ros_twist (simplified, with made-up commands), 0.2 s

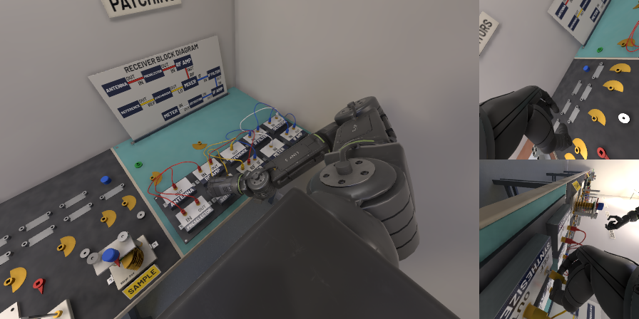R 394 -185 901, 80 -15 -58, 18 98 0, 1, tips 14 29 90, 16 47 92, 5 38 53, -9 36 47, -18 35 43. L 497 290 1053, 5 16 -99, -97 26 -1, 12, tips 14 -22 90, 14 -57 92, 5 -36 62, -8 -34 55, -18 -33 49. Base. Head -42 53. Camera 108 -49 1443, 44 -40 -80, -67 -74 0

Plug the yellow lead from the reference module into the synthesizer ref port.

right_twist: {linear: {x: -0.021, y: 0.000, z: -0.003}, angular: {x: 0.00, y: 0.00, z: 0.00}}
right_gripper: {position: 0.000}
right_thumb: {thumb_x: 0.000, thumb_y: 0.000, thumb_z: 0.000}
right_index: {index_x: 0.000, index_y: 0.000, index_z: 0.000}
right_middle: {middle_x: 0.000, middle_y: 0.000, middle_z: 0.000}
right_ring: {ring_x: 0.000, ring_y: 0.000, ring_z: 0.000}
right_little: {little_x: 0.000, little_y: 0.000, little_z: 0.000}
left_twist: {linear: {x: 0.000, y: 0.000, z: 0.000}, angular: {x: 0.00, y: 0.00, z: 0.00}}
left_gripper: {position: 0.013}
left_thumb: {thumb_x: 0.000, thumb_y: 0.000, thumb_z: 0.000}
left_index: {index_x: 0.000, index_y: 0.000, index_z: 0.000}
left_middle: {middle_x: 0.000, middle_y: 0.000, middle_z: 0.000}
left_ring: {ring_x: 0.000, ring_y: 0.000, ring_z: 0.000}
left_little: {little_x: 0.000, little_y: 0.000, little_z: 0.000}
cmd_vel: {linear: {x: 0.000, y: 0.000}, angular: {z: 0.00}}
head: {pan: 0.00, tilt: 0.00}
